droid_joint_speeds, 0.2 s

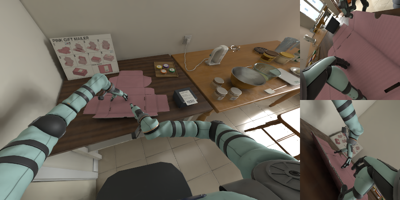R joints 43 31 -66 116 5 -80 95, 462 4 64, 46 17 -87, 83 29 49, 31, tips 14 8 91, 13 68 91, 5 37 63. L joints 66 24 -44 52 96 -81 -40, 608 100 24, 11 21 -97, -6 98 20, 81, tips 13 11 103, 18 -89 104, 2 -90 105. Torso joints 215. Base. Head -11 43. Camera 149 -16 581, 60 -14 -79, -19 -98 3

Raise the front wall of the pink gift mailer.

[0.31, 0.10, 0.10, -0.18, 0.38, 0.17, -0.08, 0.67, -0.001, 0.005, -0.001, 0.000, 0.000, 0.000, 0.000, 0.000, 0.000, 0.00, 0.02, 0.00, 0.05, 0.00, -0.01, 0.04, 0.00, 0.000, 0.000, 0.000, 0.000, 0.000, 0.000, 0.000, 0.000, 0.000, -0.003, 0.000, 0.000, 0.00, 0.00, 0.00]
